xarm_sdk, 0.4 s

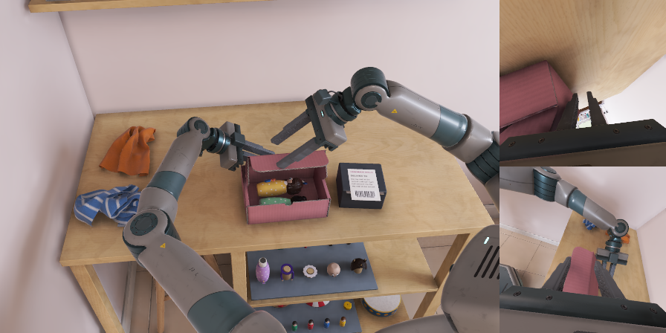R 619 187 1044, 13 67 -73, 97 6 23, 58. L 782 186 862, 13 -81 -57, 97 -1 24, 22. Base. Camera -143 328 1768, 70 -6 -71, -10 -99 -1
right.set_servo_cartesian([618.6, 187.0, 1044.0, 162.7, -40.1, 105.0])
right.set_gripper_position(386)
left.set_servo_cartesian([782.4, 186.3, 862.0, 157.2, 51.7, 71.0])
left.set_gripper_position(145)
base.move(0.0, 0.0, 0.0)

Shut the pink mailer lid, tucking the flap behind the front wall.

right.set_servo_cartesian([643.1, 213.8, 1009.0, 180.6, -35.0, 89.5])
left.set_servo_cartesian([782.4, 185.9, 861.9, 157.3, 51.6, 71.0])
left.set_gripper_position(146)
base.move(0.1, -0.1, 0.0)
